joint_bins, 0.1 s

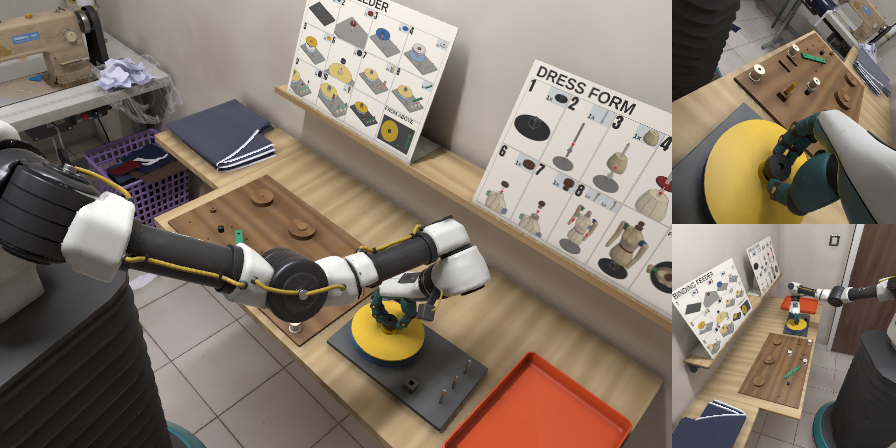R joints 43 41 41 63 -107 -111, 431 -502 75, 0 0 -100, 5 100 0, 23, tips 15 28 124, 24 68 125, 5 65 125, -10 40 63, -21 39 56. Torso joints 435. Base. Camera -245 -697 919, 67 34 -66, 51 -86 8

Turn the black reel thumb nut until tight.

107 137 154 147 146 162 22 129 126 130 128 130 129 128 129 130 128 128 128 128 128 128 128 128 128 128
